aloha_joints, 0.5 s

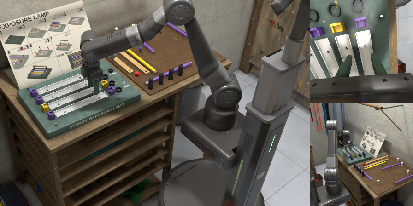R joints -56 38 74 0 67 -26, 416 415 94, 0 0 -100, -99 13 0, 45. Torso joints 354. Base. Camera -714 1057 1135, 57 -50 -65, -62 -78 5
[-0.980, 0.670, 1.293, 0.001, 1.176, -0.457, 0.41, 0.354, 0.000, 0.000, 0.000]

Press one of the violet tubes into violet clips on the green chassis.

[-0.788, 0.551, 1.484, -0.001, 1.107, -0.404, 0.26, 0.354, 0.000, 0.000, 0.000]
